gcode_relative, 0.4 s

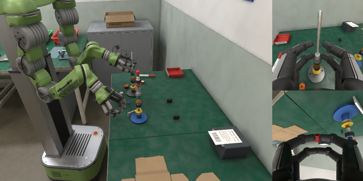R 502 -327 125, 71 -22 -67, 30 95 0, 7, tips 19 -11 130, 18 12 130, -18 5 129, -18 -5 130. L 515 5 199, 92 -6 -38, -7 -100 0, 19, tips 18 18 147, 18 -17 146, -18 -17 147, -18 17 146. Base. Camera 648 -979 678, -10 83 -55, 99 10 -2

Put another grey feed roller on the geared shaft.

T1 G91 G1 X0.0 Y0.0 Z0.0 A0.0 B0.0 C0.0 S0.0
T2 G91 G1 X-45.4 Y1.0 Z-2.8 A0.0 B0.1 C-1.0 S37.4
T2 M100 (thumb) 0.0 7.4 0.0
T2 M100 (index) 0.0 -6.9 0.0
T2 M100 (middle) 0.0 -6.9 0.1
T2 M100 (ring) 0.0 7.9 0.0
